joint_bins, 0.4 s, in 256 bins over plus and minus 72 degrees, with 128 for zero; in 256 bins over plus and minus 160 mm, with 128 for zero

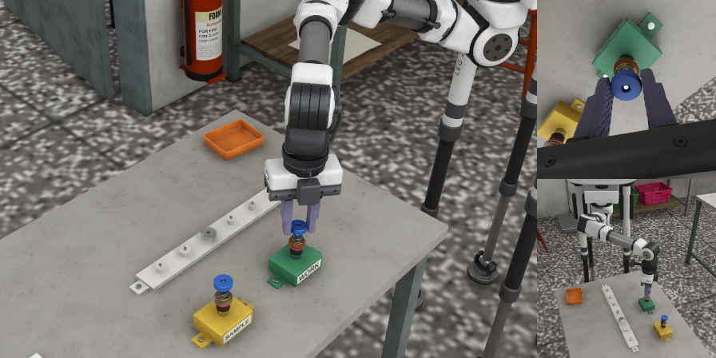R joints 14 112 -101 74 -66 86 163, 798 242 98, 1 1 -100, -96 27 -1, 28. Torso joints 522. Base. Camera 1287 1010 909, -38 -68 -62, -89 46 4

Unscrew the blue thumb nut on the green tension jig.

128 128 128 128 128 128 131 0 128 128 128 128
